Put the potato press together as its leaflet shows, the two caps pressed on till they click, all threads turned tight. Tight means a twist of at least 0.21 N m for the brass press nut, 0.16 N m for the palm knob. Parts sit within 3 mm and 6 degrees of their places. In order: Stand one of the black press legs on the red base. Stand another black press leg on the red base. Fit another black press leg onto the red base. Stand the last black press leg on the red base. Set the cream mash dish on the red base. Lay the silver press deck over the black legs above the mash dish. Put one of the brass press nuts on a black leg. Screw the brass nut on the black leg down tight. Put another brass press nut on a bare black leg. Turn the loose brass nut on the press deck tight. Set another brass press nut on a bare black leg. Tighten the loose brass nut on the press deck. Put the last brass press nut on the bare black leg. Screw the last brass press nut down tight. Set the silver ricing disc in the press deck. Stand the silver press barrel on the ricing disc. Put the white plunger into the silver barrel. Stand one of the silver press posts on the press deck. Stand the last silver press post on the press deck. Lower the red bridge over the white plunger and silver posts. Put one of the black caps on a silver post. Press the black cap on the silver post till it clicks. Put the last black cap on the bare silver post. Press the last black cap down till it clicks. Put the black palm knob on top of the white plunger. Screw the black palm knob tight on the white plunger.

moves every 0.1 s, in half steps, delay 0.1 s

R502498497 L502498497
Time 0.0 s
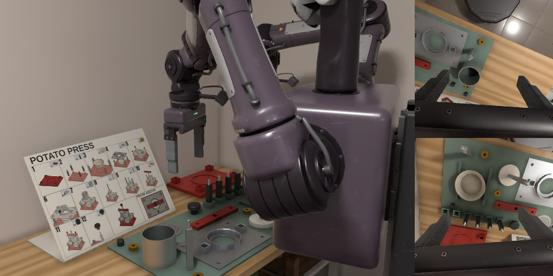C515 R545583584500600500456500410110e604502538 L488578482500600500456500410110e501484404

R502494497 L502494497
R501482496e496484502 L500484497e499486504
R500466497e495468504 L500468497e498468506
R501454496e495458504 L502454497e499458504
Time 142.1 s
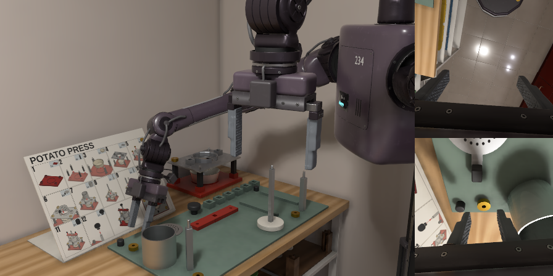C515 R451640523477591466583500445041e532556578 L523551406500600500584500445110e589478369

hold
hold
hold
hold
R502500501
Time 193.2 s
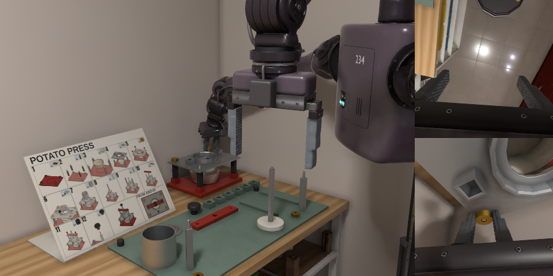C515 R501627676490590543403501475027e568538609 L523551406500600500584500445110e589477369

R502498497500564503509
R502498497500530500500
R502498497499510502500
hold
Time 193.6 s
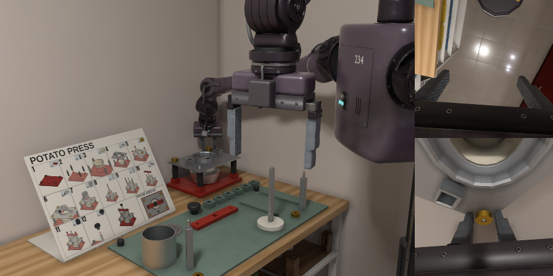C515 R501627676504590543400501506036e559543605 L523551406500600500584500445110e589478369

hold
hold
hold
hold
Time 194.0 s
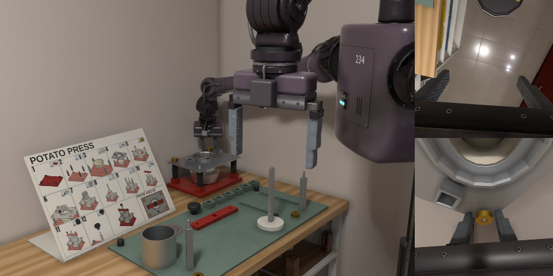C515 R501627676503590543400500506036e559543605 L523551406500600500584500445110e589478369

hold
hold
hold
R504496501502462501500
R503494500502424501500
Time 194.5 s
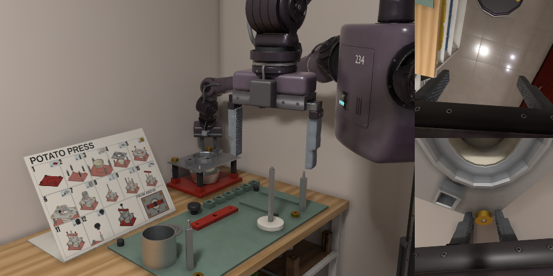C515 R500627676498590544400500495036e563542607 L523551406500600500584500445110e589478369

R507494497500410500500
R506496495500408500500
R504496495500408500500
R501498496498408499500
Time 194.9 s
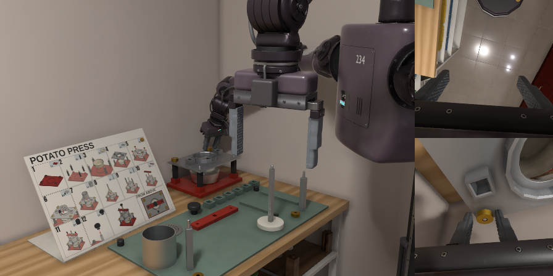C515 R501626675468590530432501427036e576530612 L524551406500600500584500445110e589478369

R501498498500410500500
R502498497499416502484
R504498498499444502500
R501496496499476502500
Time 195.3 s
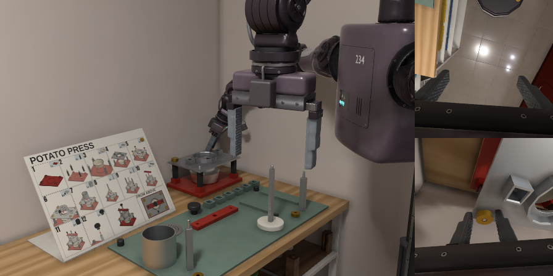C515 R501627676458590511474500403036e574534611 L523551406500600500584500445110e589477369

R504496495
hold
hold
hold
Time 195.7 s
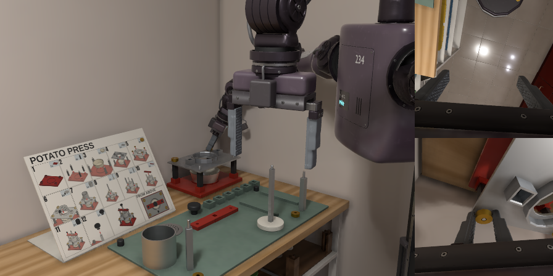C515 R501627676457590509477499403027e573535611 L523551406500600500584500445110e589478369

R505496496500500500492
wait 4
R506496495
hold
hold
R506498495501520498500
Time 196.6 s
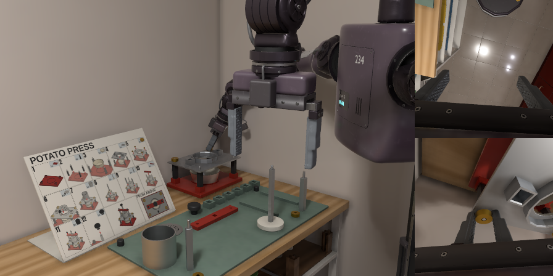C515 R501627676457590510477500403027e573535611 L523551406500600500584500445110e589478369

R506498495501540498500
R506498495500546500500
R505498496500546500500
R505498496500546500500
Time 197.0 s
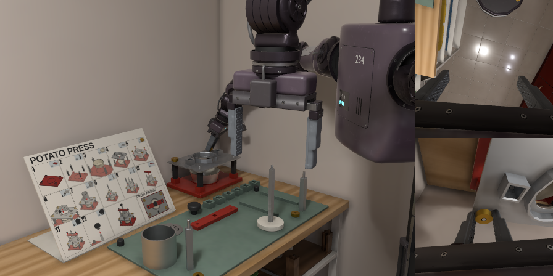C515 R501627676462590522451500413027e576530612 L523551406500600500584500445110e589478369

R505498496500546500500
R505498496500546500500
R505498496500546500500
R504498495500544500500
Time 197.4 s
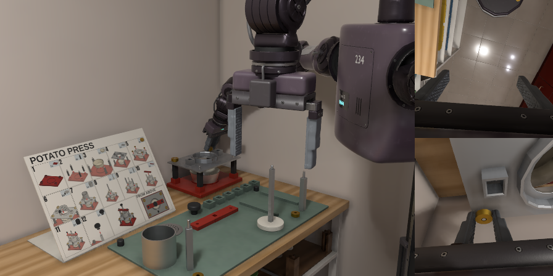C515 R501627676471590533424500435027e576531612 L523551406500600500584500445110e589478369

R504498495500544500500e477522494
R504500495500546500500
R504500495500546500500
R504500495500546500500
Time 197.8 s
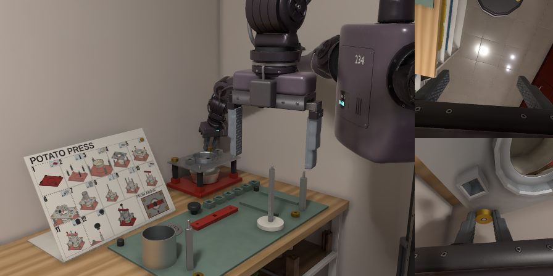C515 R501627676484590541407500464027e571536611 L523551406500600500584500445110e589478369

R504500495498546499500
R504498495498546499500
R504500495500542500500
R505500494500526500500
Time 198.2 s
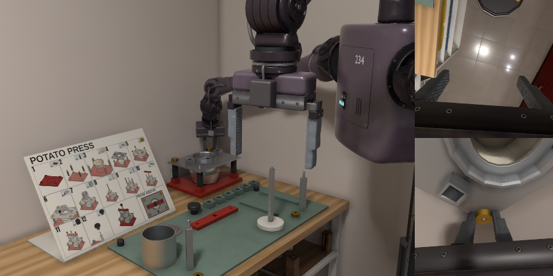C515 R501627676501590544400501502027e561542606 L523551406500600500584500445110e589478369

hold
hold
R504496498500500500500
hold
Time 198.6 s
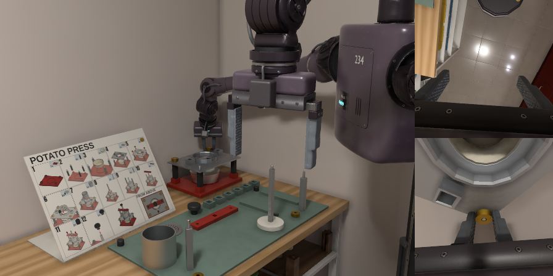C515 R501627676503589545400500506026e560543605 L523551406500600500584500445110e589478369

hold
hold
R504498495500500500510
R503498492499502502509
hold
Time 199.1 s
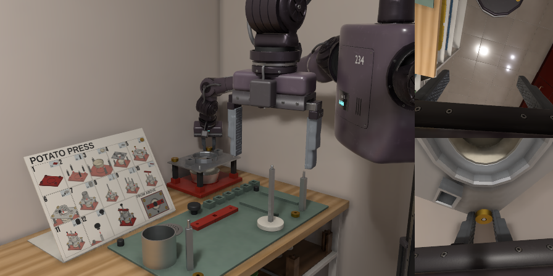C515 R501627676503589545400500506026e560543605 L523551406500600500584500445110e589478369

hold
hold
R502498497
hold
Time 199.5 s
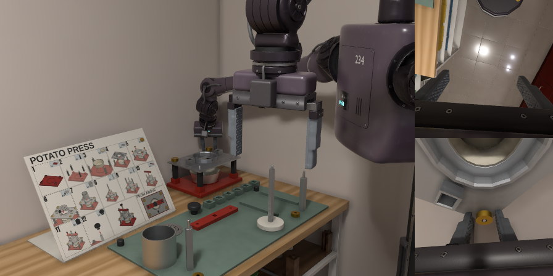C515 R501627675503590544400500507035e560543605 L523551406500600500584500445110e589478369

hold
hold
hold
hold
hold
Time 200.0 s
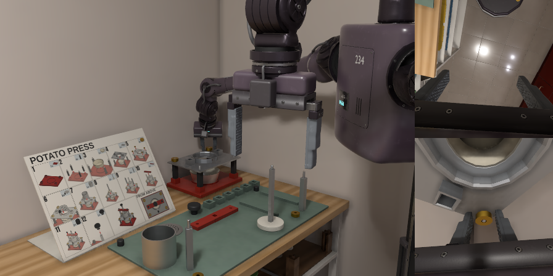C515 R501627675503590544400500507035e559543605 L523551406500600500584500445110e589478369

hold
R503498500
hold
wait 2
R503494500500460500500
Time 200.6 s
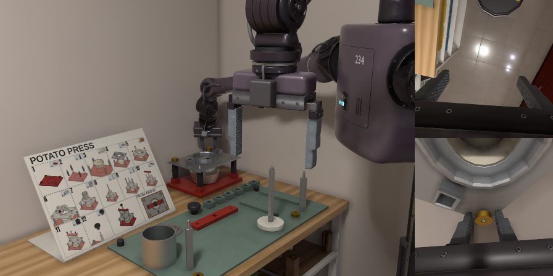C515 R501627676503590544400500507035e559543605 L523551406500600500584500445110e589478369

R503494500500422500500
R507494497500410500500
R506496495500408500500
R504496495500408500500
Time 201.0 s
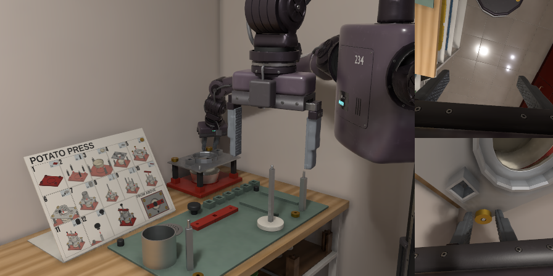C515 R501626676477590538415501447035e574533612 L524551406500600500584500445110e589478369

R501498496500410500500
R501498498500414500500
R503498500500420500484
R504496498499444502500
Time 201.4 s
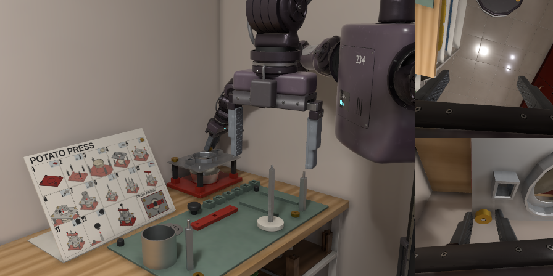C515 R501627676460590516465501406035e575532612 L523551406500600500584500445110e589478369

R504496495499472502500
R504496495500490500500
hold
hold
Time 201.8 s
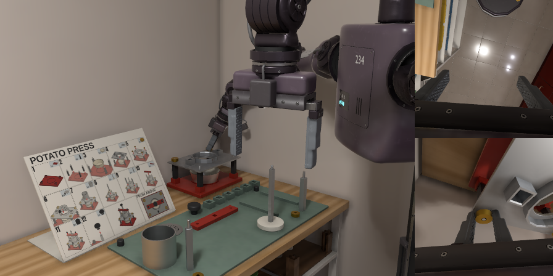C515 R501627676457590510477500403026e573535611 L523551406500600500584500445110e589478369

hold
R502496497500500500493
R504496498500500500504
hold
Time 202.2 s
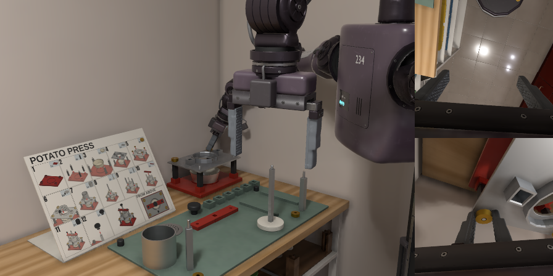C515 R501627676458590510477500403026e573535611 L523551406500600500584500445110e589478369

hold
R505498496500520500500
R505500496500540500500
R505500496502546501500
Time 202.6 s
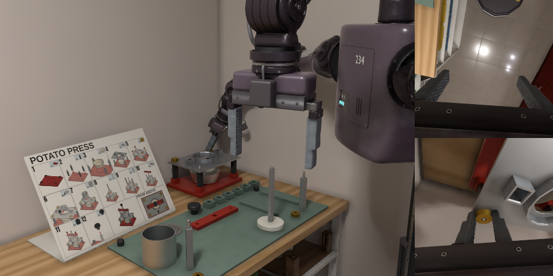C515 R501627676460590516463500407025e575532612 L523551406500600500584500445110e589478369

R504500495500546500500
R502500497500546500500
R502500497500544500500
R504498498500486500500
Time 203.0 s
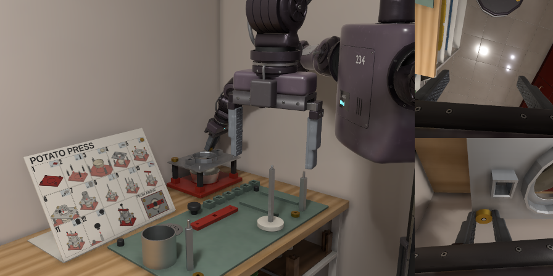C515 R501627676467590529435501424025e576530612 L524551406500600500584500445110e589478369

hold
R504498498
hold
hold
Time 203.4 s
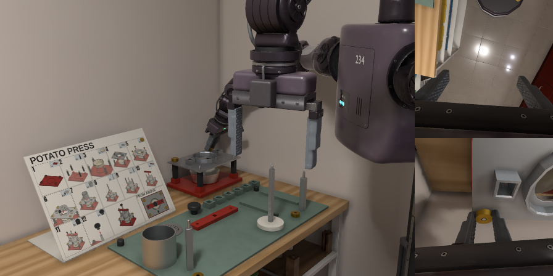C515 R501627676463590524445500416025e576530612 L523551406500600500584500445110e589478369

R504498498500496500517
hold
hold
hold
hold
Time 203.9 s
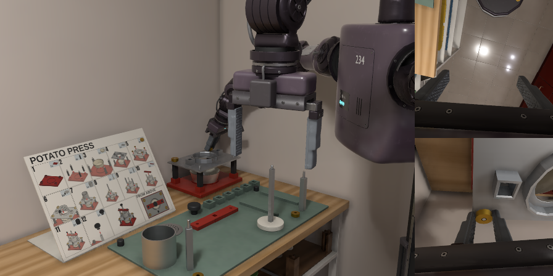C515 R501627676463590524446500416040e576530612 L523551406500600500584500445110e589478369

hold
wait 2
R502496497
hold
R502496497
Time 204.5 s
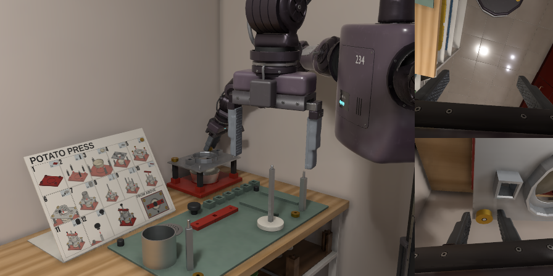C515 R501626676463590523447500415042e576530612 L523551406500600500584500445110e589478369

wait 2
R502498497
hold
R502496497
R504488498e498494499 L504490498e496490502
R504472498e498478499 L504474498e496474502
R502456497e500464500 L502460497e498460503
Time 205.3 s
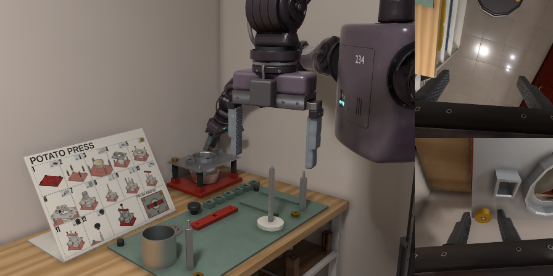C515 R501625676463590523447500415042e576527612 L523549406500600500584500445110e589475369

R504448495e500458500 L502452497e496454505
R505450496e500460500 L504452498e496454505
R506454499e498462499 L502456497e495456504
R504466498e496470499 L502468497e494460501
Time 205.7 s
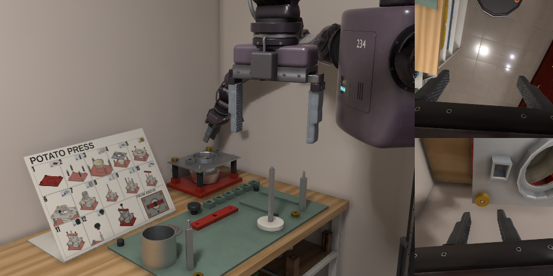C515 R501615676463590523447500415042e577517612 L524539406500600500584500445110e589466369

R501480498e494486498 L501484498e494474498
hold
L504500498
hold
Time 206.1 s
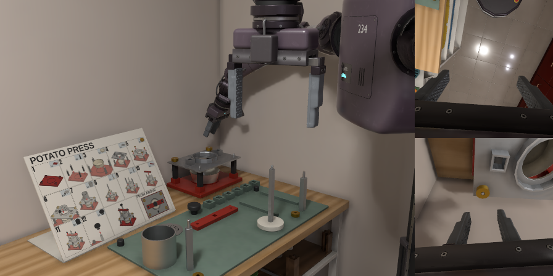C515 R501612676463590523447500415042e576515612 L523536406500600500584500445110e589463369

hold
R500496483501496498500
R495498466504490495500
R491498451507484493500
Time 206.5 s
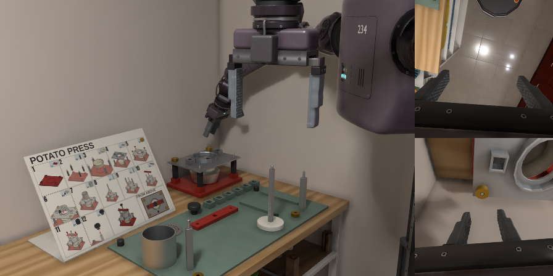C515 R500612673464590523450502413042e577514612 L524536406500600500584500445110e589463369

R486496438509478491500
R483498421508472489500
R480498412508468489500
R478498400509464487500
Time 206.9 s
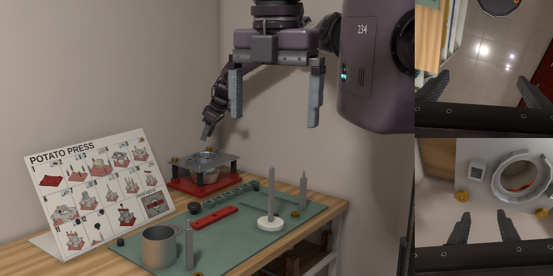C515 R495612657466592522469511406042e578510613 L523536406500600500584500445110e589463369

R479498396511460485500
R479498396511460485500
R479498393509460487500
R480498392508460486500
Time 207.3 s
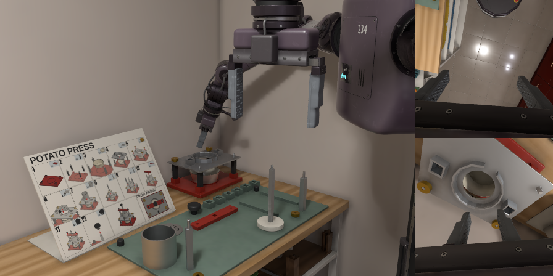C515 R491612637470593520496520402042e577511613 L523536406500600500584500445110e589463369

R481498393508460486500
R484498392507460487500
R486500393507460487500
R486500393507460487500
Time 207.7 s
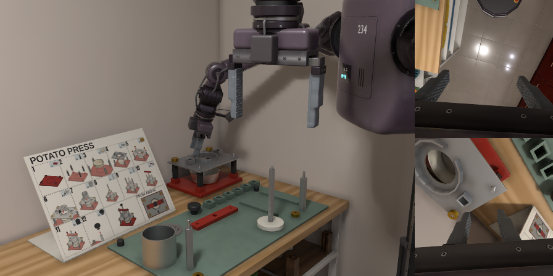C515 R486612611474595517532525408042e573519611 L523536406500600500584500445110e589463369

R487500392507460487500
R490498391508460489500
R493498391507460487500
R494498392505458489500
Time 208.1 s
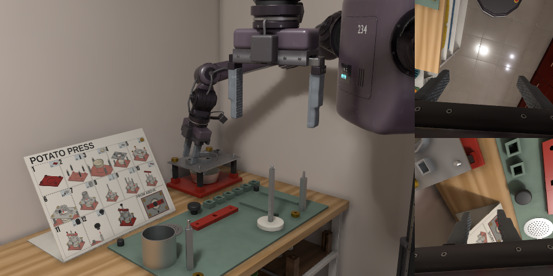C515 R483612587478597514560525424042e565530607 L523536406500600500584500445110e589463369

R494500392505458489500e443534466
R495500390505460489500e435520463
R495498390504460491500e430506460
R500498391503458490500e429494458
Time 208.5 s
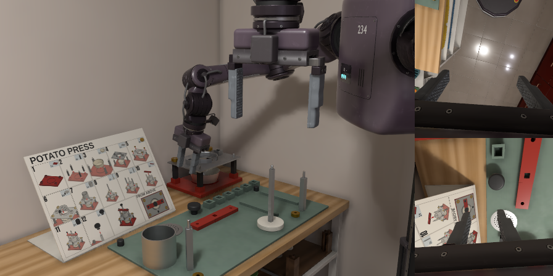C515 R482612563482598512583522448042e552534599 L523536406500600500584500445110e589463369

R501498392503458490500e428492453
R503500394503460490500e429488448
R506500393503460490500e428482443
R506498393501458491500e430472440
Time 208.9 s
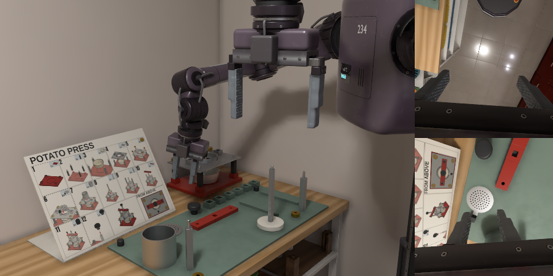C515 R482613543486599509595516474042e537531589 L523536406500600500584500445110e589463369

R509498393501458491500e435470436
R511498392501458491500e437466427
R516500393501458491500e440460419
R517502394500458493500e446458414
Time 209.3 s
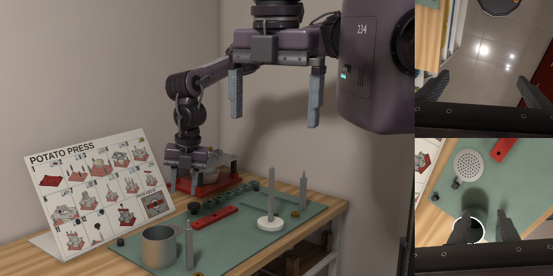C515 R484613516491599507599509510042e523523573 L523536406500600500584500445110e589463369

R521506396499458492500e454458410
R525514400499458492500e464476407
R528526404497458493500e477502416
R528550417497458493500e486526421
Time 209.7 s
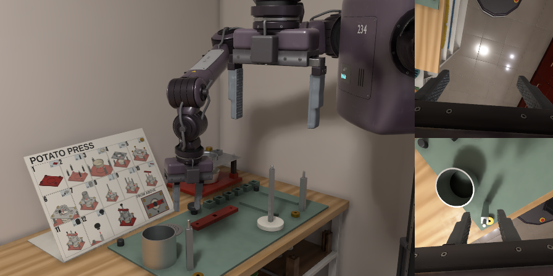C515 R488615496495600505593503537042e515518554 L523536405500600500584500445110e589463369

R525570434497458493500e494542429
R517580456496460495500e503550448
R512582477495464496500
R509570491497472498500
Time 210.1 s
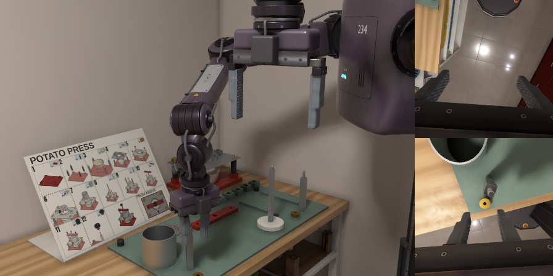C515 R492631483499600502577500564042e515528542 L523536405500600500584500445110e589462369

R506550499497480498500
R502526501498488499500
hold
R502498501
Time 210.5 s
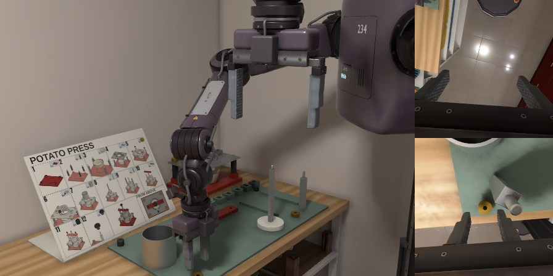C515 R493641482500600501568499574042e516531540 L524536406500600500584500445110e589463369

hold
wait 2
R502498504
R501500508
hold
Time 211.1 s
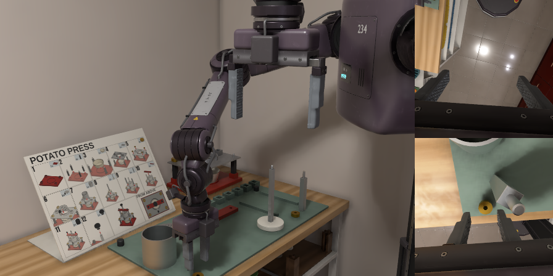C515 R493640482500600500568500573042e516531540 L523536405500600500584500445110e589463369

hold
hold
R504510501
R506524502
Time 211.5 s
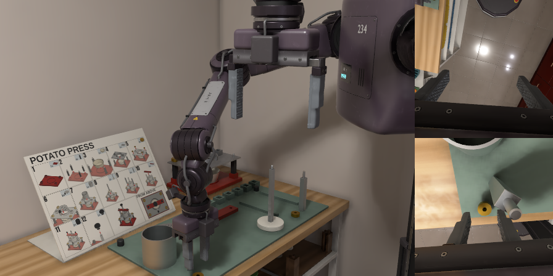C515 R493641482500600500568500573042e516532540 L524536405500600500584500445110e589463369

R506534502
R506538502
R504534501
R503526502
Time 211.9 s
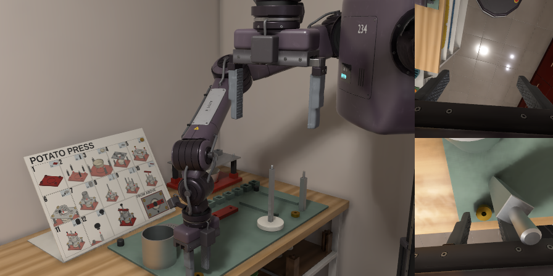C515 R494649482500600501568499573042e518537537 L523536405500600500584500445110e589463369

R500512503
hold
hold
R502498501499500502460
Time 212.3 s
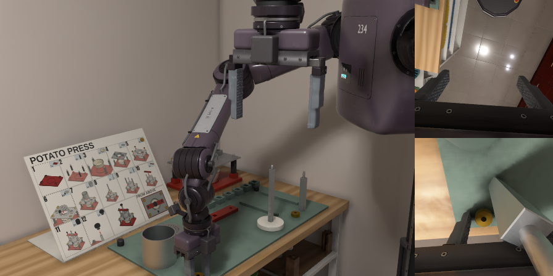C515 R493651482500600500568500573042e518538537 L524536405500600500584500445110e589463369

R502498501499500502460
R503500502500500500460
hold
R502498504500500500463
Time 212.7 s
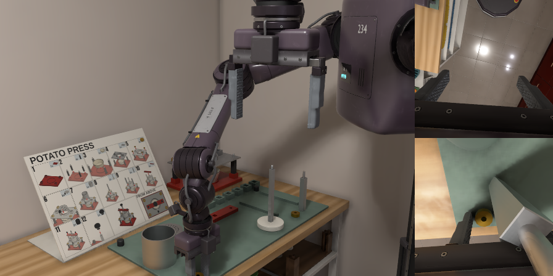C515 R493652482500600500568500573026e518538537 L524536405500600500584500445110e589463369

R500498503
hold
hold
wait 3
R503482502
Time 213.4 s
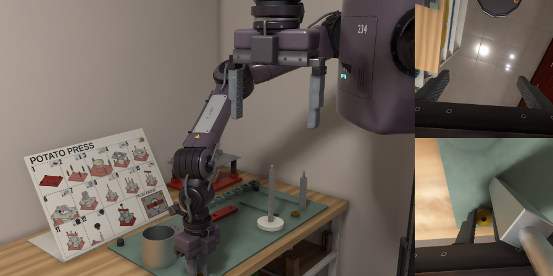C515 R493652482500600500568500573025e518538537 L524536405500600500584500445110e589463369

R503464502498498499500
R502450504498494499500
R504438505500490500500
R509424511500482500500
